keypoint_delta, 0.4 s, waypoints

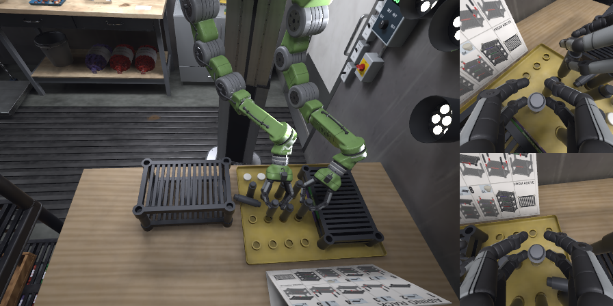R 220 777 376, -3 71 -71, -100 0 4, 24, tips 18 -20 146, 18 20 147, -18 22 147, -18 -22 147. L 347 787 389, -51 70 -49, -70 0 72, 24, tips 18 20 147, 18 -20 147, -18 -21 147, -18 23 147. Base. Camera 947, 5 79 61, 100 -7 0

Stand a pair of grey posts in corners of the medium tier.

R467429495474501496467501513t500499501i500500500m500492497r500507498 L486424499498500502505500496t500500500i500499500m500507498r500492498 B500500500
